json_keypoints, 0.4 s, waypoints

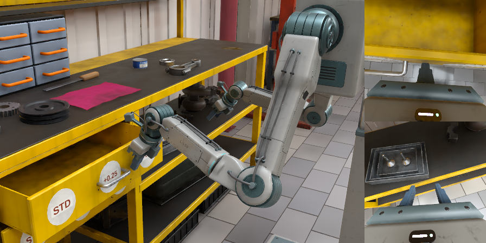R 644 -356 148, 64 -12 -76, -19 -98 0, 50. L 535 390 225, 47 1 -88, 2 -100 0, 0. Camera -220 1315 816, 50 -80 -35, -85 -53 0
{"right": {"points": [566.8, -341.8, 238.4, 650.6, -321.4, 147.8, 637.5, -390.6, 147.6]}, "left": {"points": [478.3, 388.8, 330.9, 535.0, 379.9, 225.1, 534.6, 399.9, 225.1]}}

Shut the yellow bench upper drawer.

{"right": {"points": [567.1, -341.7, 238.3, 650.9, -321.2, 147.7, 637.9, -390.5, 147.4]}, "left": {"points": [544.3, 389.1, 322.9, 611.9, 381.2, 223.5, 611.5, 401.2, 223.7]}}
